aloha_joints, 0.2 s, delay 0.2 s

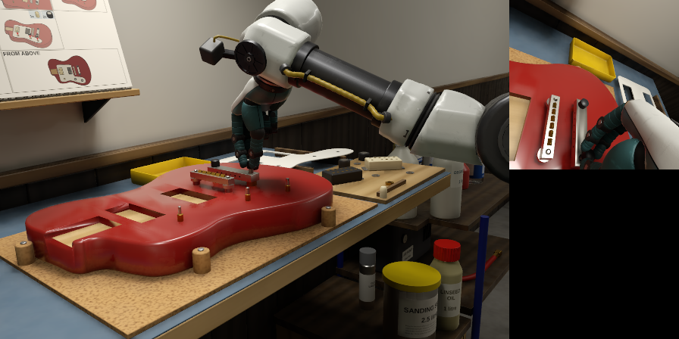R joints 23 -6 92 -30 -86 38, 532 -262 92, 1 0 -100, 73 -68 1, 5, tips 16 36 124, 24 56 126, 5 57 125, -10 43 56, -22 42 51. Torso joints 442. Base. Camera 221 414 258, 40 -89 -24, -91 -40 -4
[0.401, -0.109, 1.609, -0.532, -1.497, 0.664, 0.06, 0.016, 0.036, 0.124, 0.024, 0.056, 0.126, 0.005, 0.057, 0.125, -0.010, 0.043, 0.056, -0.022, 0.042, 0.051, 0.442, 0.000, 0.000, 0.000]

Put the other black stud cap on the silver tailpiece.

[0.403, -0.115, 1.610, -0.538, -1.500, 0.662, 0.00, 0.017, 0.048, 0.120, 0.022, 0.049, 0.123, 0.006, 0.051, 0.123, -0.010, 0.043, 0.056, -0.022, 0.042, 0.051, 0.442, 0.000, 0.000, 0.000]
